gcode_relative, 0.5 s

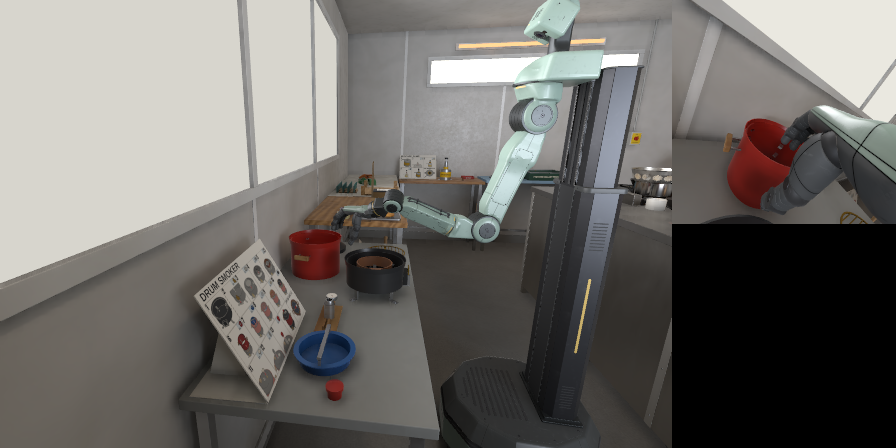R 730 6 212, 44 -9 -90, 74 -54 41, 83, tips 19 2 149, 27 105 150, 5 105 150, -16 105 145. Base. Camera 485 1312 597, 20 -95 -25, -98 -20 0

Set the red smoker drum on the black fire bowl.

G91 G1 X47.1 Y-26.1 Z-14.5 A-7.8 B3.0 C-0.4 S49.6
M100 (thumb) 0.1 16.5 0.1
M100 (index) -0.1 -14.1 0.1
M100 (middle) 0.0 -11.4 0.1
M100 (ring) 0.0 -13.0 0.0
